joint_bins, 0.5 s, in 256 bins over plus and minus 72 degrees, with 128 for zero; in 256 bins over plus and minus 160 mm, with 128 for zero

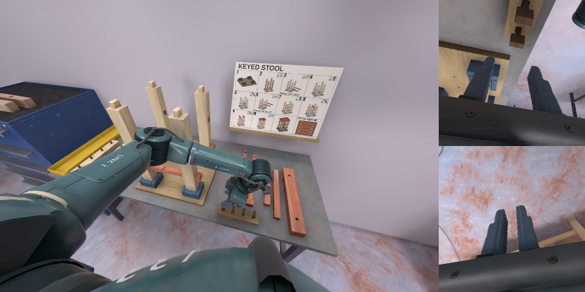R joints 75 122 -59 136 109 -97 -58, 199 -429 352, 0 -1 -100, 97 -24 0, 14. L joints 74 10 -102 89 -110 102 -8, 403 72 116, 1 45 -89, -100 2 0, 44. Torso joints 394. Base. Head 15 41. Camera 111 22 631, 73 20 -65, 26 -97 0

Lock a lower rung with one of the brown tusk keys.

128 128 128 128 128 128 128 31 119 125 123 117 122 118 127 103 128 128 128 128 128 128
